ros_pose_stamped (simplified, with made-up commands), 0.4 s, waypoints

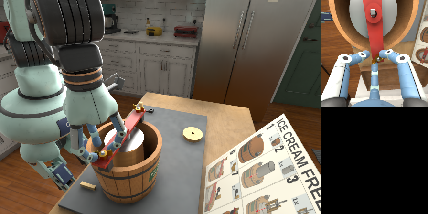R 422 -262 229, 0 1 -100, 80 -60 0, 27, tips 0 -21 147, 19 10 146, -19 12 147. Base. Camera 616 -480 499, -23 82 -53, 96 28 2
pose: {position: {x: 0.4223, y: -0.2621, z: 0.2285}, orientation: {x: -0.896, y: -0.445, z: -0.002, w: 0.003}}
gripper: {position: 0.0269}
thumb: {thumb_x: 0.0000, thumb_y: -0.0211, thumb_z: 0.1468}
index: {index_x: 0.0185, index_y: 0.0099, index_z: 0.1465}
middle: {middle_x: -0.0189, middle_y: 0.0118, middle_z: 0.1473}
base: {forward: 0.0000, left: 0.0000, turn_left: 0.000}

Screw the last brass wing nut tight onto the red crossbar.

pose: {position: {x: 0.4265, y: -0.2587, z: 0.2286}, orientation: {x: -0.990, y: -0.143, z: -0.001, w: 0.004}}
gripper: {position: 0.0262}
thumb: {thumb_x: 0.0000, thumb_y: -0.0215, thumb_z: 0.1459}
index: {index_x: 0.0183, index_y: 0.0109, index_z: 0.1462}
middle: {middle_x: -0.0178, middle_y: 0.0092, middle_z: 0.1469}
base: {forward: 0.0004, left: -0.0003, turn_left: 0.000}
